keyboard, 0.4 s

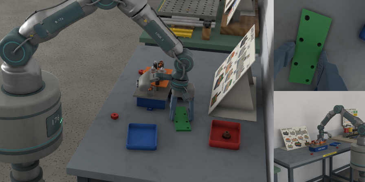R 164 928 1560, -9 100 0, -100 -9 -4, 57. Base. Camera 941, 1 46 89, 100 -2 0

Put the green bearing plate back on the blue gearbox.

> r22 x10
